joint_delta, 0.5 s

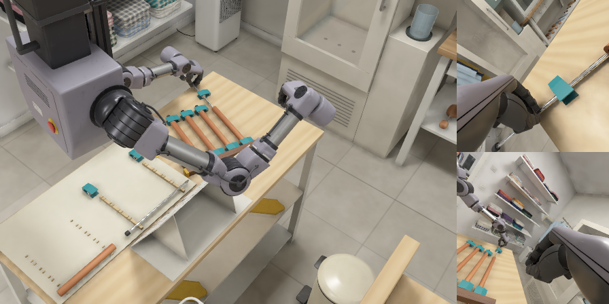R joints 39 27 88 87 -90 -49, 602 -249 1143, 17 47 -87, 30 81 50, 0, tips 14 40 124, 21 50 125, 5 50 124, -12 41 60, -27 39 55. L joints 37 3 42 2 -39 -14, 680 312 821, 7 15 -99, -99 16 -4, 2, tips 15 -38 124, 21 -55 125, 5 -55 125, -12 -43 56, -28 -41 51. Torso joints 533. Base. Camera -417 -1035 2231, 49 49 -73, 75 -66 5

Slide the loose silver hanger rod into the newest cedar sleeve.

R500500500500500500501t502504499i500498499m500499500r500500500l500500500 L492494517496493507498t502484494i499511495m500505498r500500500l500500500 B500500500
